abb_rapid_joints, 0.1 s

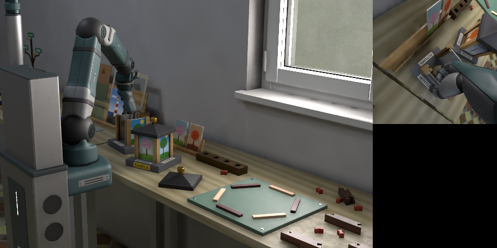R joints -38 19 104 58 128, 440 318 109, -1 60 -80, 0 -80 -60, 6, tips 17 48 122, 23 67 97, 5 70 104. Torso joints 496. Base. Camera -761 -1630 710, 60 76 -26, 79 -62 1
MoveAbsJ [-37.9,19.4,103.7,57.6,127.6], vmax, fine, tool0;
g_MoveTo 5.9;
Set_thumb [17.1,47.7,122.0];
Set_index [22.5,67.3,97.4];
Set_middle [4.8,70.0,103.8];
Set_torso [495.5];
Set_base [0.0,0.0,0.0];

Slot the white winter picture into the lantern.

MoveAbsJ [-37.9,18.7,103.5,58.4,127.6], vmax, fine, tool0;
g_MoveTo 6.1;
Set_thumb [17.2,47.6,122.3];
Set_index [22.5,67.1,97.5];
Set_middle [4.8,69.9,103.8];
